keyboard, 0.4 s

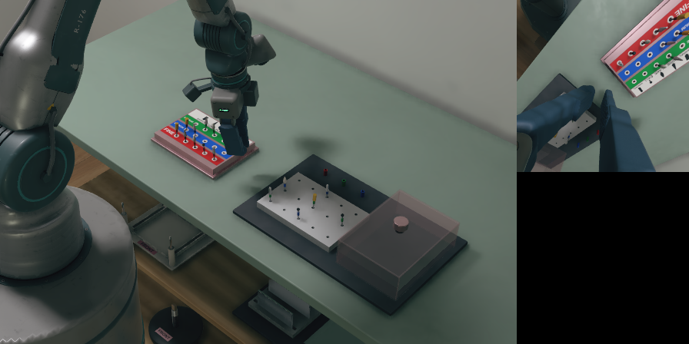R -27 994 1265, 10 99 3, 19 -5 98, 15. Camera 1081, 1 64 77, 100 -1 0

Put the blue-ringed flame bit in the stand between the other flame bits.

> d21 f1 s16 k1 q16 j1
